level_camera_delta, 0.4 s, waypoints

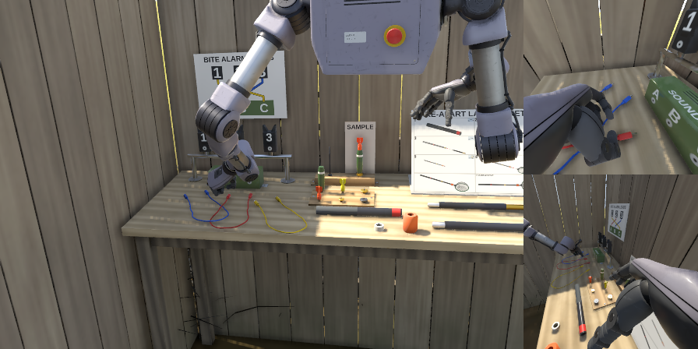R 491 392 1481, -44 85 -27, -62 -7 78, 96, tips 15 -12 123, 26 105 124, 5 106 125, -16 106 122, -40 102 103. L -175 651 1653, 13 85 52, 99 -10 -9, 9, tips 15 -29 109, 22 -63 110, 5 -43 74, -11 -40 66, -27 -38 60. Base. Camera 696, -2 34 94, 100 6 0

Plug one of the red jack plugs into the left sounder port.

R500500500500500500500t500500500i500500500m500500500r500500500 L501508504500498500499t500500500i500500499m500500500 B500500500
